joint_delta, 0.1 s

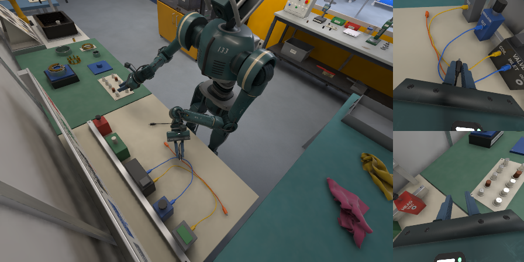R joints 1 43 -21 124 -12 -88 -107, 447 -374 142, 63 -53 -57, -65 -76 -1, 30. L joints 10 -1 -35 101 -50 -107 -103, 437 180 91, 40 68 -61, 85 -52 -1, 15. Torso joints 482. Base. Camera 727 505 855, -47 -40 -79, -74 67 10

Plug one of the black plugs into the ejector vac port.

R500500501501501500500500 L532487438467530528495486 B500500500
